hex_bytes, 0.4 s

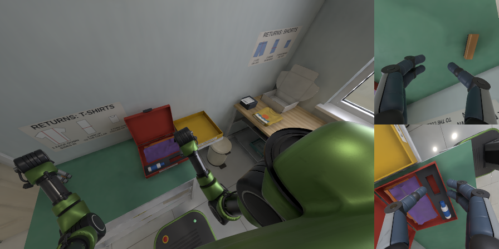R -28 697 399, 0 100 -4, 16 -4 -99, 39, tips 0 -28 145, 12 28 147, -12 27 147. L -663 685 226, 1 100 -1, -97 1 23, 44, tips 0 31 145, 12 -30 146, -12 -30 146. Base. Camera 1615, 0 75 66, 100 0 0

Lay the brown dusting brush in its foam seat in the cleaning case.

B867437848567FA9F8B198008008008008008008008008007EFC1FA228167F8616A69800800800800800800800800800800800800
